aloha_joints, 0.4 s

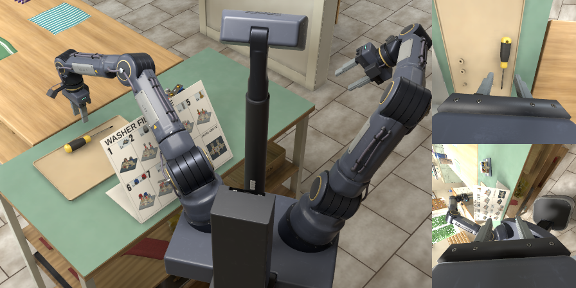R joints -7 4 -13 89 27 90 -7, 392 -178 411, 0 72 -69, -1 -69 -72, 52. L joints 36 46 -47 51 25 74 78, 357 703 134, -2 1 -100, 53 85 0, 46. Torso joints 584. Base. Camera -962 -172 1383, 70 20 -68, 26 -97 -2
[0.633, 0.810, -0.823, 0.890, 0.428, 1.287, 1.359, 0.42, -0.118, 0.064, -0.226, 1.562, 0.469, 1.574, -0.114, 0.47, 0.584, 0.000, 0.000, 0.000]

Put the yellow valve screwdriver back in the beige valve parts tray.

done
